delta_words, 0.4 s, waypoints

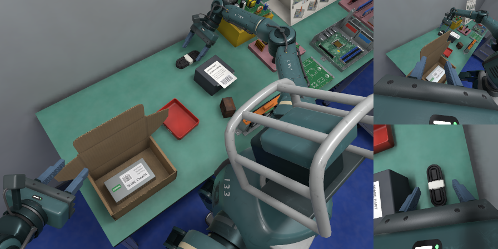R 101 921 824, -46 80 -39, -64 0 77, 79. L -198 610 193, 29 49 82, 94 0 -33, 46. Base. Camera 970, 8 89 46, 100 -9 0

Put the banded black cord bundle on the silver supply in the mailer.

R left 10 down 26 near 8 close 39 L right 0 B500499500
